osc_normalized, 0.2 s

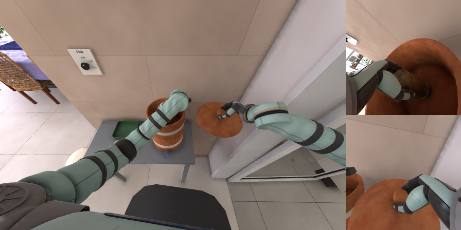R 458 -162 372, 18 54 -82, 95 -32 0, 27, tips 12 19 105, 17 60 105, 2 57 105. L 508 101 268, 0 0 -100, -57 -82 0, 43, tips 14 -11 105, 19 -67 106, 3 -67 105. Base. Head 7 47. Camera 92 8 758, 65 8 -76, 12 -99 -1

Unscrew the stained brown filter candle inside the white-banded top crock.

[0.000, 0.000, 0.000, 0.000, 0.000, 0.000, 0.68, 0.000, 0.000, 0.000, 0.000, 0.000, 0.000, 0.000, 0.000, 0.000, -0.004, -0.002, 0.001, -0.003, -0.003, 0.005, -0.10, 0.001, 0.032, 0.000, 0.000, -0.020, 0.000, 0.000, -0.014, 0.000, 0.000, 0.000, 0.000, 0.000, 0.000]
